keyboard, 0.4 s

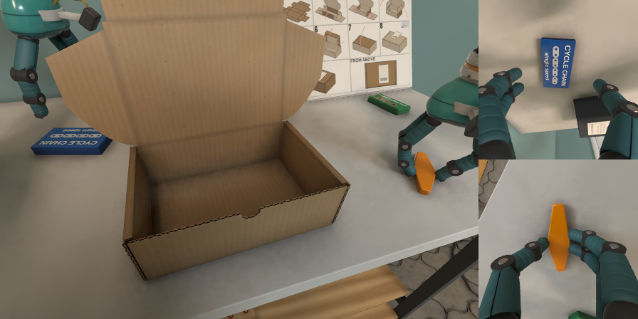R 310 248 285, 1 100 1, -88 1 48, 26, tips 0 -22 145, 12 21 146, -12 22 147. L -298 154 374, -15 99 0, 0 0 -100, 101, tips 0 60 146, 12 -58 147, -12 -58 147. Base. Head -8 39. Camera 1045, 0 63 78, 100 0 0

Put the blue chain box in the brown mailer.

R> x15 L> a20 f49 w3 x10 thumb 0 -9 1 index 0 5 1 middle 0 6 1
